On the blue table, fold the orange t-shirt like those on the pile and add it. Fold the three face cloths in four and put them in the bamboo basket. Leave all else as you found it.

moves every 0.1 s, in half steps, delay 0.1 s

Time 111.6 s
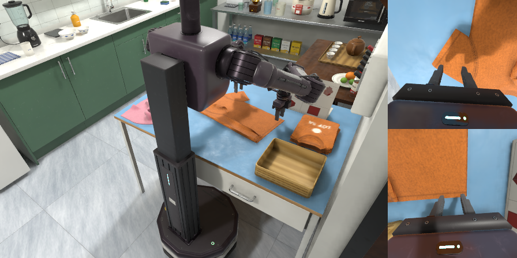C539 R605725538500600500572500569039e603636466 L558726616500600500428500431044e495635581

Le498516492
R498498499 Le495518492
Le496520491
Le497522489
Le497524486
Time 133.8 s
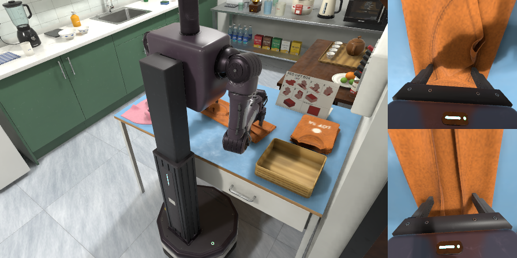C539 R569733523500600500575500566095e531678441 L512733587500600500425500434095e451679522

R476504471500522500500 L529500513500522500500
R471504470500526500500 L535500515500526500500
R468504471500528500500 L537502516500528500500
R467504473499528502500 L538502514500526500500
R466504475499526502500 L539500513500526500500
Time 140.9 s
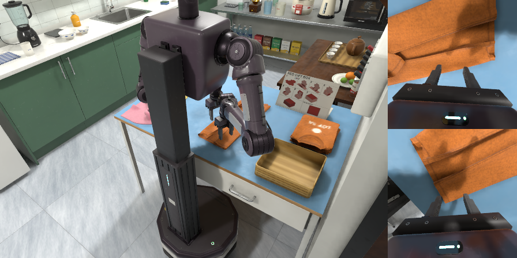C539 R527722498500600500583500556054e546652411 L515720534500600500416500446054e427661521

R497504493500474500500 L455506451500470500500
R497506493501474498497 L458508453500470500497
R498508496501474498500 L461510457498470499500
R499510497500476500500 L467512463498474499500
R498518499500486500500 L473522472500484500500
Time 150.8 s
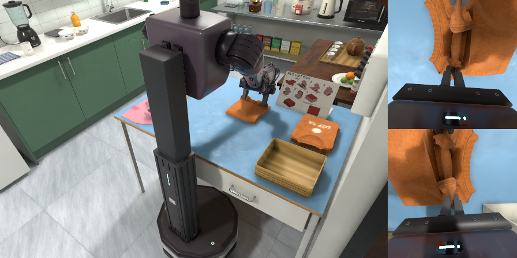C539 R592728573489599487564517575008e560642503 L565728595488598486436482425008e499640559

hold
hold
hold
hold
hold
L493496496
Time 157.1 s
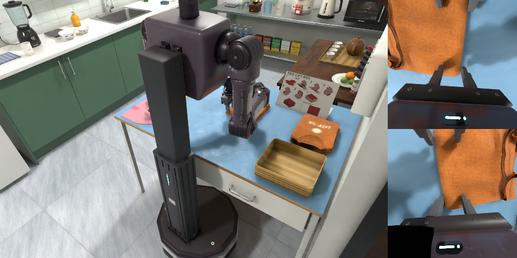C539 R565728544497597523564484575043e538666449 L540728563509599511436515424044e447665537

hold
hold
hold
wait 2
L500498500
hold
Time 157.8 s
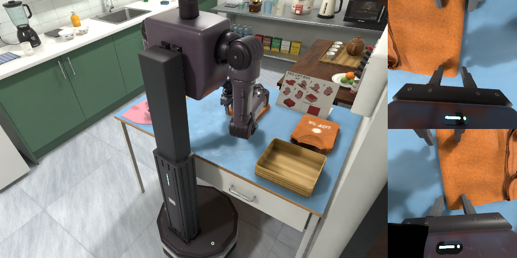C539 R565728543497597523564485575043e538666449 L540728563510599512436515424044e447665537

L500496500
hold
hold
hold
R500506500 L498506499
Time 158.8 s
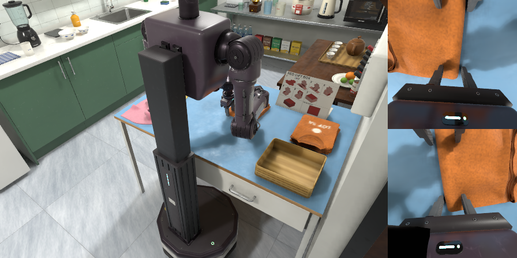C539 R565732544497597523564485575043e540666448 L540732563510599512436516425044e447665538

hold
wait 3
R498502499 L498500499
R497504501 L497502501
R497504501 L497502501498500499500
R500504500
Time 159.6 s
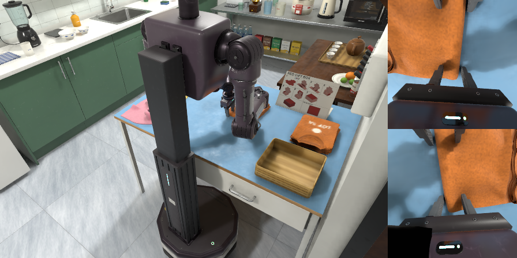C539 R565733544497597523564484575043e540666448 L540733563510599512436516425044e447665538

L498502499
hold
R500504500503500499495 L502502501502500501495
R502504504 L502502504503500499500
R504504505504500498490 L502502504504500498489
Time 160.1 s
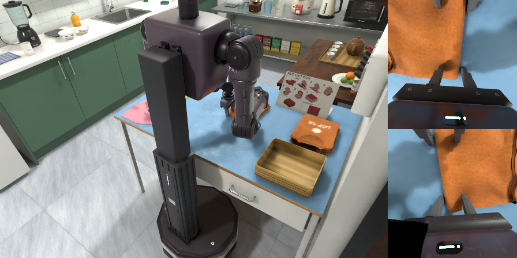C539 R565733544497597524564484575043e541666448 L540733563510599512436516425044e447665539

R507504507505500496500 L504502505505500496500
R504502505506500494490 L505502508506498494483
R506504506506500494490 L503502507506500494500
R505504503506500494496 L502502504506500494491
R505502503509500494500 L502502504507500493500
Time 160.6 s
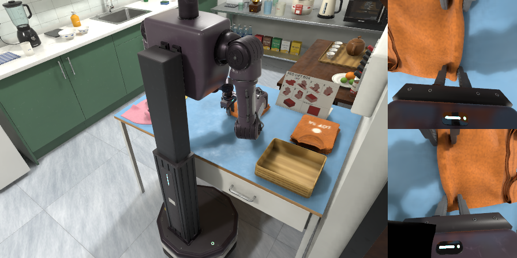C539 R566733545501596528563478575024e544665445 L541733565515597517437523426021e445664543

R505502503511500490490 L502502504510500492495
R507504507514500490500 L504502505512500491500
R507504507512500491490 L504504505510500492492
R507504507 L502504504505500496492
R509502505
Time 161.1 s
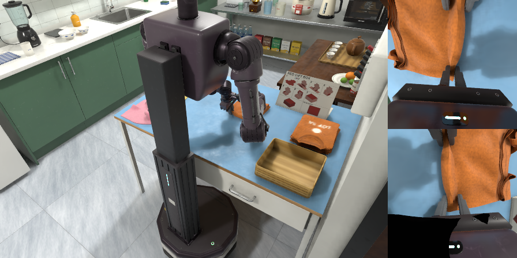C539 R566732545507593536561468573025e549664440 L542733566522594526439534428010e442662550

L499506502499500502500
R497498498499500502492 L500500500500500500500
R495498497499500502492
R497500498500500500492 L497500498500500500503
hold
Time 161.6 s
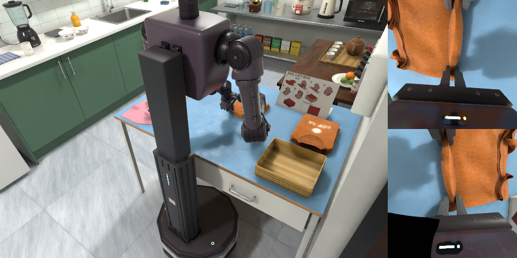C539 R567732546507593536561467572016e549664440 L542733566522594526440534428010e442662550

L498502499
hold
L498502499500500500504
R498500499500500500495 L498500499500500500496
hold
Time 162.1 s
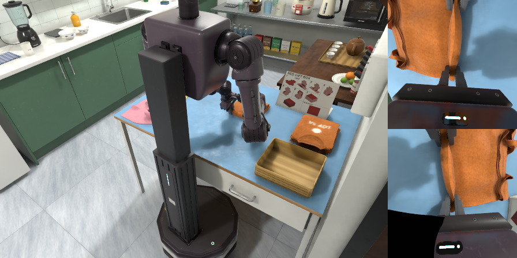C539 R567732546507593537561467572008e549664439 L542733566522594526440534428014e442662550

hold
hold
hold
L498502499
L498502499500500500495
L498502499500500500495
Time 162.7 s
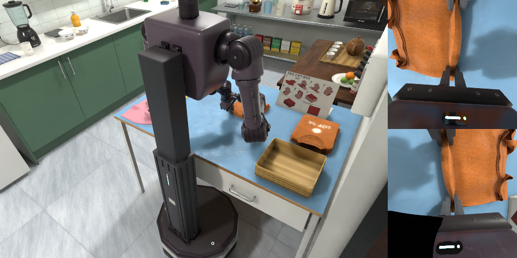C539 R567732546507593537561467572008e549664439 L542733566522594526440534428008e442662550

hold
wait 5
R499500497502500497500 L498500499504500498500
R499500497506500494500 L498500499508500495500
R499498497510500492500 L500498500510500492500
R501494498512500488500 L500492500514500490500
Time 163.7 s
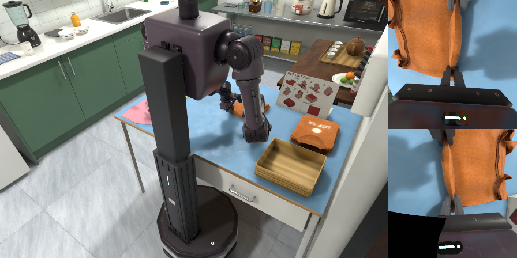C539 R567732546509591540560463571008e551662436 L542732566525592529441539429008e440660554

R502490501516502486500 L500488500515500488500
R502486501517502484500 L501486503516500486500
R501482498517500484500 L501482503518500485500
R500478500518500485500 L502478501518500485500
R500476500518500485500 L502476501516500486500
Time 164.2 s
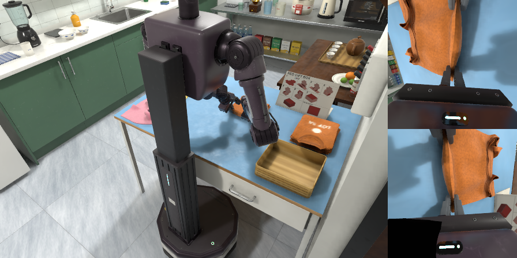C539 R567728546521583552554446564008e557659430 L543729567536583543446556436008e441655565

R500476500517500484500 L500476500516500486500
R500474500517502484500 L499474502517500487500
R500472500517502484500 L501472503517500487500
R502470501517500484500 L502470501518500485500
R502470501517500484500 L500470500518500485500
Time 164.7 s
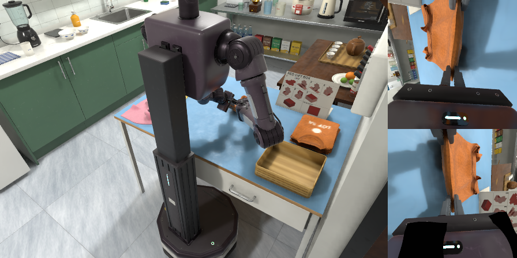C539 R568722547532570564546429554008e559657426 L543722567546571554454571446008e447652571

R500470500516500486500 L499468502515500488500
R500468500514500490500 L499466502514498490500
R500464500510502492500 L501462503511498493500
R500460500509502494500 L502460501509500494500
R501454503509500494500 L502456501507500493500
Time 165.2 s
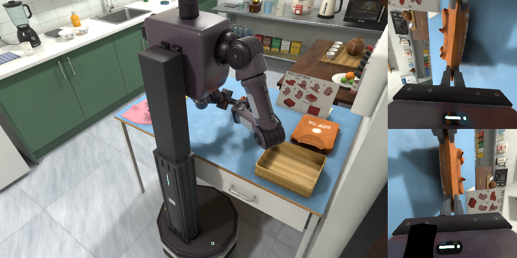C539 R568714547539559571539420545007e558656424 L544714568552559562461580455008e452651572

R502452501508500491500 L500452500509500494500e496508491
R502448501508500491500 L499446502509500494500e487514480
R500442500509500494500 L500442500509498494500e476520471
R499438502509500494500 L502438501509498494500e467524458
R501436503509500494500 L502438501509500494500e462526451
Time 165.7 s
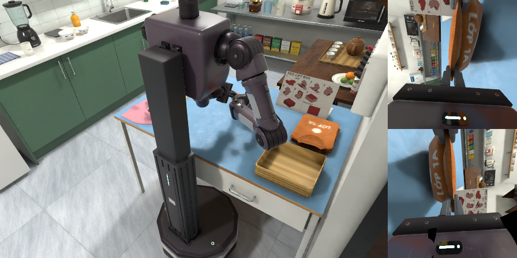C539 R569698548542550576533414539007e560655422 L544698568555551566467586461008e447655566

R501434503509500494500 L501434503510500492500e465524450
R502430501507500493500 L501430503510500492500e473520453
R502426501507500493500 L501426503509500494500e481518455
R501428503509500494500 L500426500507500493500e487516457
R499436502508502495500 L499436502507498493500e491512461
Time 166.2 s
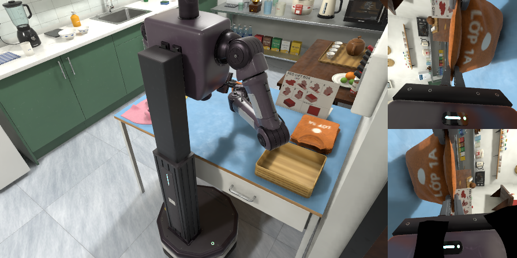C539 R569679548545542579527410533007e561654421 L545679569558543569472590467008e440661553

R500444500506502494500 L499446502506498494500e496510465
R500458500505500496500 L500460500505500496500e498508473
R499472502504500498500 L498472499505500496500e498506480
R499484502 L498484499
hold
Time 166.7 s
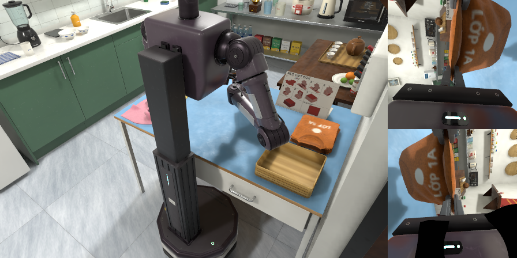C539 R570668549546537580525407528007e561654422 L545668569560538571475592471008e439662547

hold
hold
hold
hold
hold
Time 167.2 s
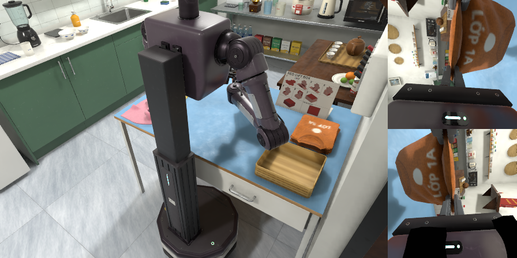C539 R570668549546537580525407528007e560655422 L545668570560538571476593471008e439662547

hold
hold
hold
hold
hold
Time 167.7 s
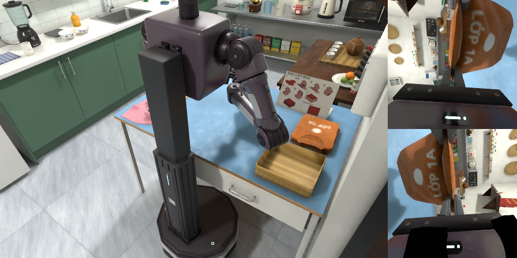C539 R570668549546537580525407528007e560655422 L545668570560538571476593471008e439662547

hold
hold
hold
hold
hold
hold
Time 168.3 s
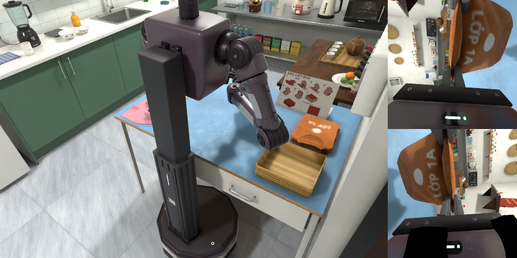C539 R570668549546537580525407528007e560655422 L545668570560538571476593471008e439662547

hold
hold
R504500493499500497500 L504500490e504504486
R511502486 L509502482501500498500e507508469
R520504479500500496500 L513502471500498496500e510510454
R526504474499500494500 L519504462499498494500e511510444
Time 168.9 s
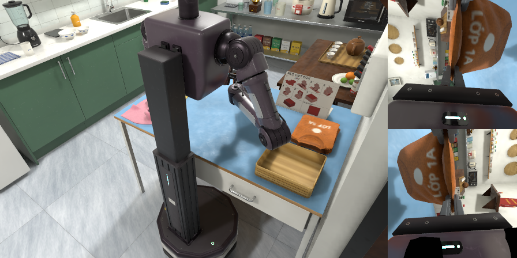C539 R572669547547537580523407529007e563652419 L547669566560537571477593471008e441664541

R528506470499502494500 L522504457499498494500e511510436
R531506470499502494500 L522506457500498496500e512508435
R531506470498502492500 L522506457500498496500e512504435
R531506470498502492500 L523506455499500494500e511500436
R531506470500502493500 L523506455500500493500e511496436
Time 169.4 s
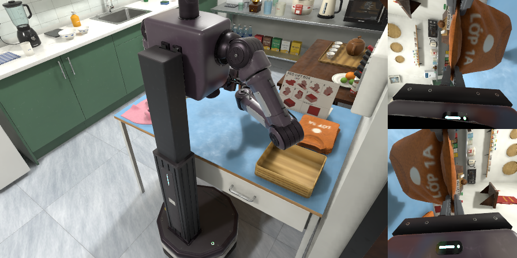C539 R581671538550535579518406530007e570644412 L554671554560535572481593470008e444665522

R530506471499502494500 L522506457500498493500e513494437
R530508471497502493500 L520506456499498494500e513490440
R531506472498502492500 L520506456499498494500e514488443
R527506475 L519506462499500494500e514490459
R520504479499500494500 L513506471500500496500e514496478
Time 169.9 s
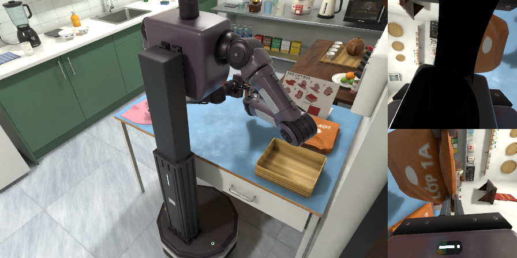C539 R590673530553534578513406531007e576634406 L561673543561533572487594468008e448663507

R513502487 L508502479499500497500e516500493
R508500491499502497500 L504500486e514502504
R503500495 L500500493499500497500e509500505
hold
hold
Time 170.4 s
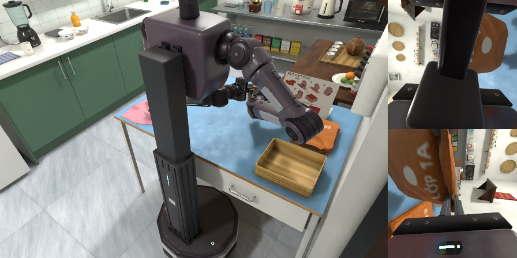C539 R593673528554533577512406532007e577631405 L563673539561532572488594468008e450663507

hold
hold
hold
hold
Re482508491
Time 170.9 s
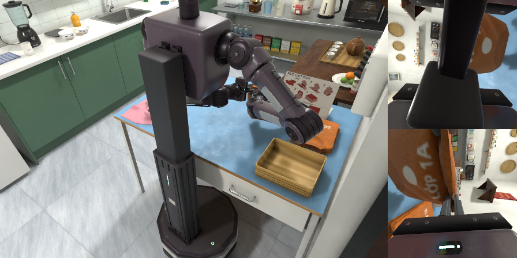C539 R593673528554533577512406532007e577631405 L563673539561532572488594468008e450663507

Re458516481
Re444520477
Re437524480
Re433524482
Re428524486
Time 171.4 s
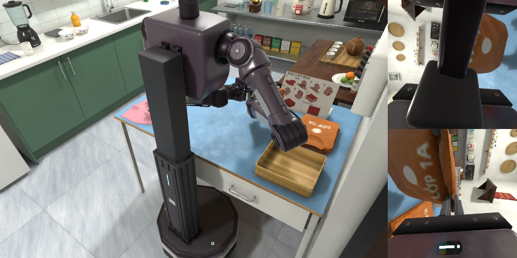C539 R593674528554533577512406532007e566636401 L563673539561532572488594468008e450663507

Re423524492
Re418524496
Re415524501
Re412522509
Re412520516
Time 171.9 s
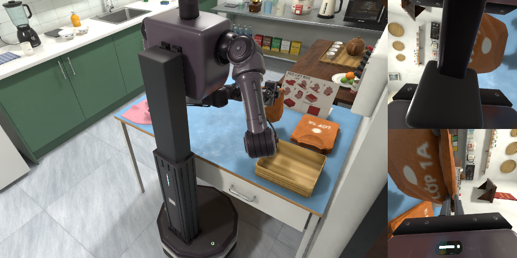C539 R593673528554533577512406532007e539644400 L563673539561532572488594468008e450663507

Re414516522
Re414516529
Re414514536
Re439508530
hold
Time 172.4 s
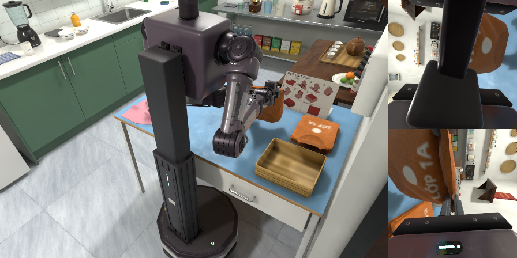C539 R593673528554533577512406532007e517648408 L563673539561532572488594468008e450663507

L498498499
hold
hold
hold
hold
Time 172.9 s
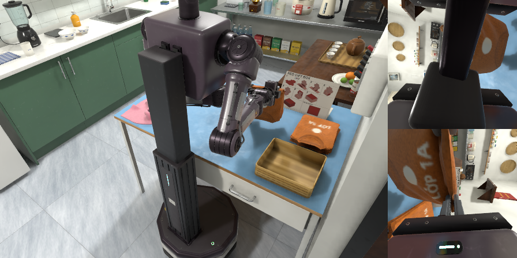C539 R593674528554533577512406532007e517648408 L563673539561532572488594468008e450663507

hold
hold
hold
hold
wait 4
Le508504517
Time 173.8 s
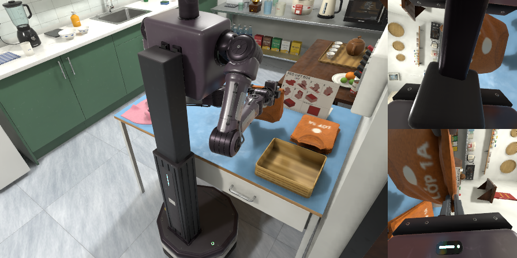C539 R593673528554533577512406532007e517648408 L563673539561532572488594468008e450663507

Le517510537
Le521510546
Le520508540
hold
hold
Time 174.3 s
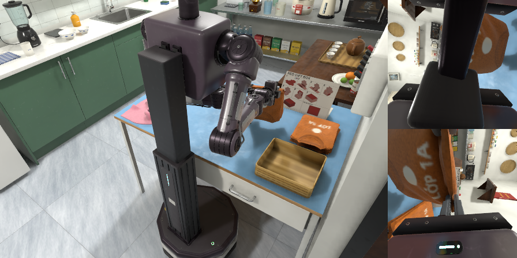C539 R593674528554533577512406532007e517648408 L563673539561532572488594468008e454665516

hold
hold
hold
hold
B499494495
